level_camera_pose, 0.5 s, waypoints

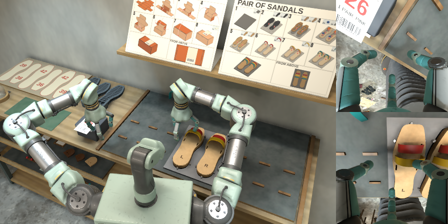R 44 980 1006, 3 100 1, 57 0 -82, 96, tips 0 -55 147, 50 29 145, -47 27 147. L -320 951 988, 8 99 7, 76 -10 64, 77, tips 0 47 146, 40 -23 147, -40 -23 147. Base. Camera 1076, -1 65 76, 100 2 0
R511745502503600501557500418096t500500500i500500500m500500500 L420738497508599507576490564077t500500500i500500500m500500500 B500500500

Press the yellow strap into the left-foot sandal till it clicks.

R511743502501600500556499417092i494497504 Lm500499500
